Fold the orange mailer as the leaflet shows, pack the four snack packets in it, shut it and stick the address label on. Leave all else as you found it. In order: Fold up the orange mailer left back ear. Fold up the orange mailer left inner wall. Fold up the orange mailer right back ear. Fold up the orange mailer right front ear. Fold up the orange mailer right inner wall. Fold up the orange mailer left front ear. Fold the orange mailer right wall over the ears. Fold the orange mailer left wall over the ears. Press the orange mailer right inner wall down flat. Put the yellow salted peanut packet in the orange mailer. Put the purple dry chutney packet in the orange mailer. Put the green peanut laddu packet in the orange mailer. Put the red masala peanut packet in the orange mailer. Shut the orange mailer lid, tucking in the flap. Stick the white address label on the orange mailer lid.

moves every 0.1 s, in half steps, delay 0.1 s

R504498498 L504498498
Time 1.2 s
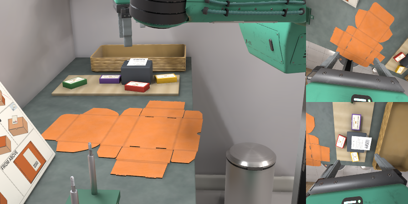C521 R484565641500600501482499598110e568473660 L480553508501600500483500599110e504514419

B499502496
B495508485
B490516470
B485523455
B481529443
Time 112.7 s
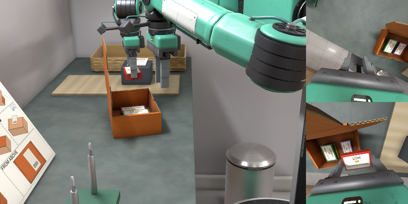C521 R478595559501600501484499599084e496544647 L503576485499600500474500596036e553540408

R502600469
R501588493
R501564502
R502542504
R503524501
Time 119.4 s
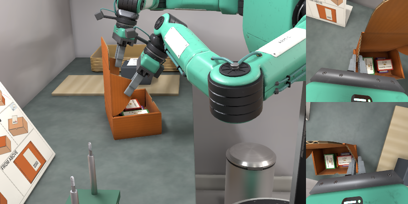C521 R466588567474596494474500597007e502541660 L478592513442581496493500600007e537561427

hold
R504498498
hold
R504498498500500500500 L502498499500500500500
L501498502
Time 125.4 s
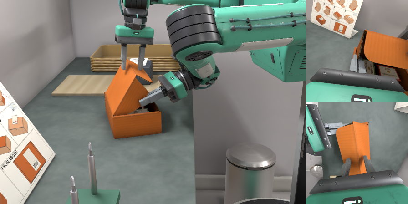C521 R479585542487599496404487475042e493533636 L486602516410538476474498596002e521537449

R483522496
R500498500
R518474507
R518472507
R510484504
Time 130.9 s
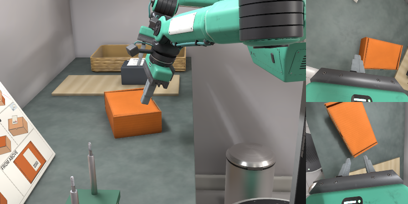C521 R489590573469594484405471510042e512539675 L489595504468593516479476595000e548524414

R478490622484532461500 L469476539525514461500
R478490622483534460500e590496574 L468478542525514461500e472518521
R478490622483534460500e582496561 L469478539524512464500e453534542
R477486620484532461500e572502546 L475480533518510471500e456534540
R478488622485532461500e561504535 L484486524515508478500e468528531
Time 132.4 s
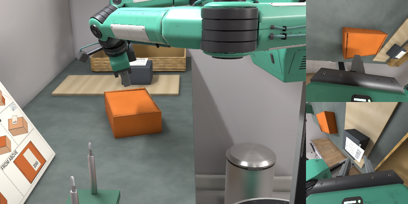C521 R474594665529571436468570564042e551544704 L478586519515589544479459589000e535532427

hold
R503498497
hold
hold
hold
hold
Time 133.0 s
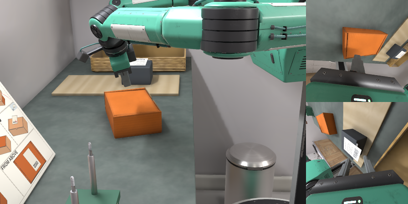C521 R473595667530571436470571564042e550544704 L478586519515589544479459589000e535532427

hold
R513520484500500500496
R523542468
R528552460
R524546459
R517532469
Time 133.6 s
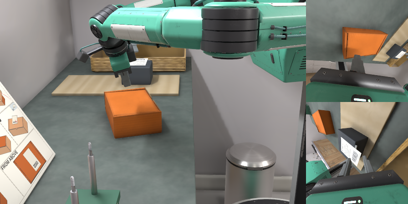C521 R478604659530571436470571564038e552546705 L478586519515589544479459589000e535532427

R511518480e497498499
R507506491e495496498
hold
hold
hold
R502492499500500500462
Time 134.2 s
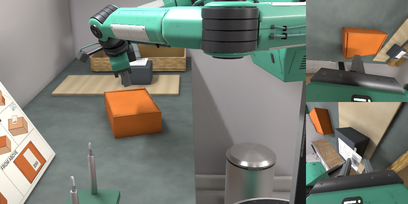C521 R479607657530571436470571564038e552545705 L478586519515589544479459589000e535531427

R502484499
R502480499
R502476495
R506466493
R511446489
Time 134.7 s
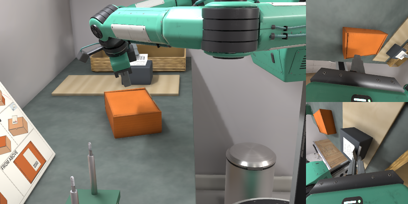C521 R478601656530570435471572563001e553545705 L478586518514589544479459589000e535531427

R519424474
R526410454501500502500
R520410435498510501500
R510422417495522498500
R505450395490536496500
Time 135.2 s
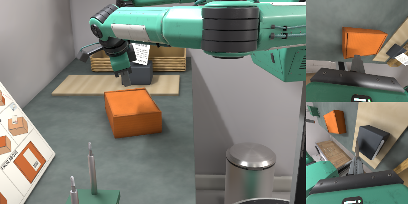C521 R482580643525570432476572565000e558542707 L478586519514589544479459589000e535531427

R507478378487544495500
R508494366486548497500
R507500364486548497500
R507504364487550499500
R504508368487550501500 L501500502
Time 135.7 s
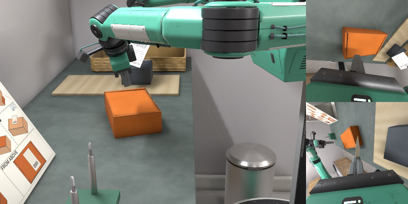C521 R482578613499562421501579562000e561542708 L478586519515589544479459589000e535531427

R505512378487544501500e469500489 L493506520e497502508
R506514391488540503500 L485510541e473512533
R505512404489536505500 L482512549e466514543
R507512419491530504500 L486512543e473506538
R507510430493524503500 L490510533
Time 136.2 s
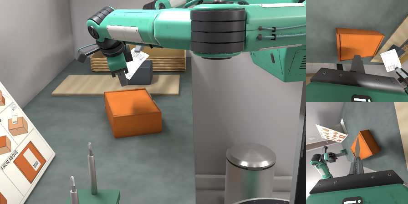C521 R482581585468554422520584550000e553542705 L475589527515589544479460589000e530533433

R507510434494522502500 L491506530
R507512430494522502500e435540460 L490506533
R506516421493526503500e429576450 L488510538
R502518419493530505500e423598431 L485512541
R501520417492532506500e421600416 L485512541
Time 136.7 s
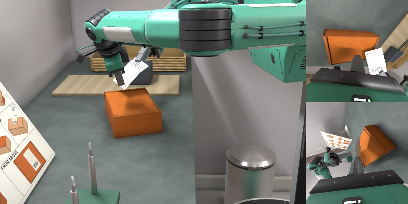C521 R483586564448548429528588539000e533556693 L471592537515589544479460589000e524534443

R503532416492532506500e426606403 L488510538
R505544424493528505500 L492508532
R504542453495518504500e480588437 L494504518
R504532483e509560475
R503518501501502502500
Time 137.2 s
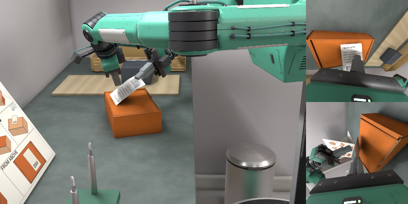C521 R483596549434542438531591529000e523579675 L468594544515589544479460589000e521535449

L504496500
hold
hold
hold
hold
hold
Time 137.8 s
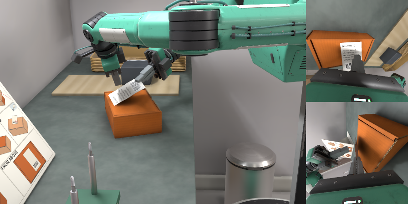C521 R483597549434542438531591529000e523580675 L468594544514589544479459589000e521535449

Re502498499 L502500499e499504503
Re504494500 Le497500503
Re506490499 Le497494503
Re509488501 Le497490503
Re511486500 L504500498e497488503
Re511482500 Le497488503
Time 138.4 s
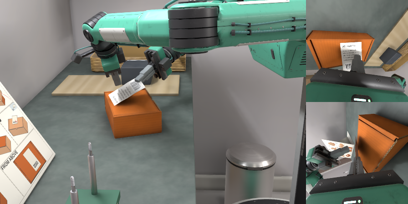C521 R483597549434542438531591529000e525579676 L468594544514589544479459589000e521534449

Re511480500 Le498486505
Re513478499 Le498484505
Re513476499 Le498482505
R502500499e512476497 L504498500e499482507
Re512478497 Le499484507
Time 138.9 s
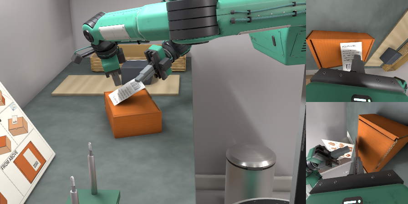C521 R483597549434543438531591529000e529572675 L468594544514589544479459589000e520528450

R502498499e512478497 Le499486507
Re512478497 Le499484507
Re511478495 Le499484507
Re509480496 L504498498e499488507
R503498497e507484495 L504496498e499490507
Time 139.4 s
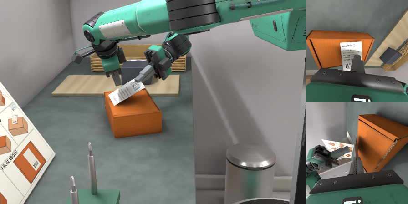C521 R483597549434543438531591529000e532566675 L468594544514589544479460589000e520523451

Re505488496 Le497494503
R502496499
hold
hold
hold
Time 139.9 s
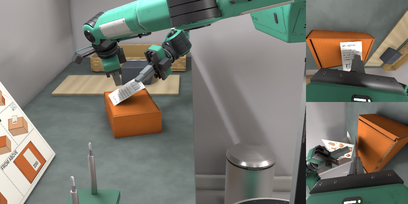C521 R483597549434543438531590529000e533565675 L468594544514589544479460589000e520522452

hold
R507496501498512501500e515522489 L501508502
R509496505498520501500e532546482 L500520504
R509500505500516500500e532544484 L499528509
R505512502500508500500e526534489 L499528509500502500500
R506534504500506500500e542542491 L497528508
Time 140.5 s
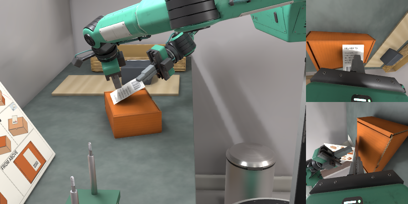C521 R484597550428542445534591526000e539573672 L468598546514589544479459589000e520525454

R512552508500506500500e561554491 L498528505
R513538505e548540495 L502534504
R507514501e518516497 L505536502
R502500499e499502498 L502524499
Re497500499 L501510497
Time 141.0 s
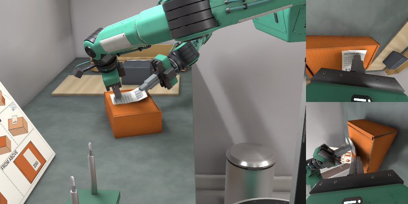C521 R486605552427542447534591524000e548580671 L467606547515589544480459589000e519530457

hold
hold
hold
hold
R500498500
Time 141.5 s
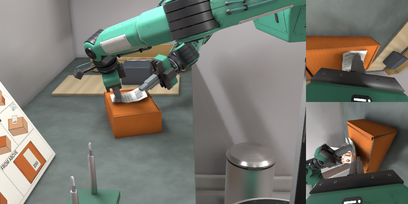C521 R486605552427542447534591524000e548580671 L467607547515589544480459589000e519530457

hold
hold
R504500505501502502510
R512498512e520506507 L501508497
R527494523e538506518
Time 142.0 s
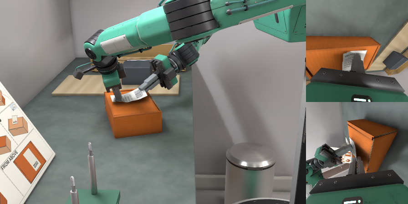C521 R486605552426542447534591524010e550581672 L467607547515589544480459589000e519530457

R528490534e549504527
R487494551e533484536
R445500560
R442516538 L501504497
R470528506 L504502498
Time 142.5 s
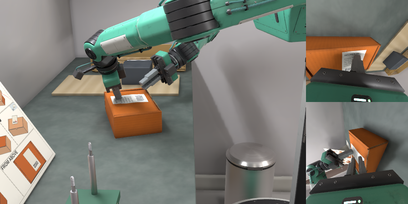C521 R484604563426542447534591524010e556578679 L467607547515589544480459589000e519530457

R492522492 L521502504
L543502508
L557504512502500499500
L558504514
R500506496 L556504513
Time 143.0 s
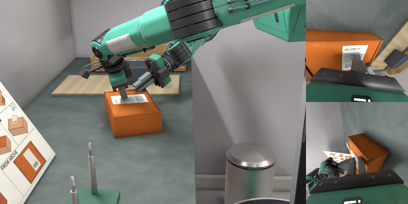C521 R480608564426541447534591524009e557578679 L475607549514589544479459589000e521529453

L556502513e502492490
L556502515e501490493
L551502513
L534502507
hold
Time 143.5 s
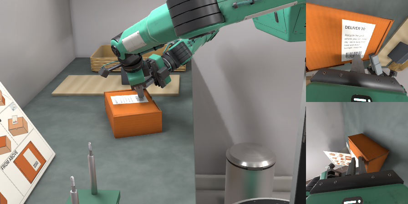C521 R480608564426541447534591524009e557578678 L488608552514589544479459589000e521526450

hold
L504500498
R501500497501500497531 L503494497500500500540
R500472504 L505466487500500500540
R498442512 L506436473500500500540
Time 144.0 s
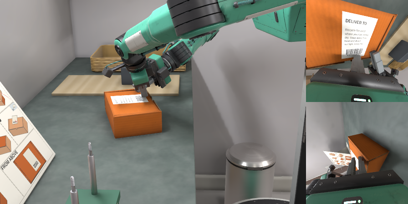C521 R480607564426542447534591524010e556578679 L489608552515589544479459589000e521526450

R501436523509500490500e455444528 L511426450500500500540
R506452530517498480500 L517438428500500500539
R508462534521498474500 L519446416
R508466534521500472500 L520448413e546468428
R508466534521500472500 L519450416e546466435
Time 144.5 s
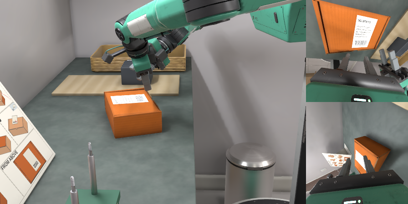C521 R480594571434558452547581534040e545561686 L492591536514589544479459589044e530515432

R508466534521500474500 L518450420
R508472529517500478500 L515458433
R507480521513498484500 L514472451
L509484475
R502496504503500497500 L503494492
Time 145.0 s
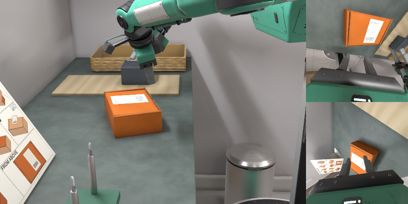C521 R482588578447575462561566544040e539552688 L495581519514589544479459589044e539511421

hold
hold
hold
hold
hold
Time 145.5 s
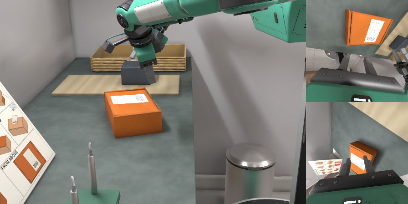C521 R482587579448577462562564544040e538552688 L495581518515589544479459589044e540510420

R502498499
hold
hold
hold
hold
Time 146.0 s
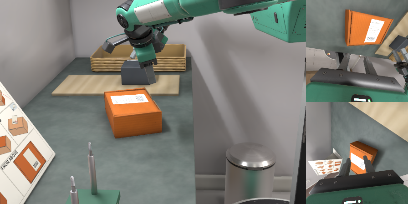C521 R482587579448577462562564544040e538552688 L495581518515589544479459589044e540510420

done
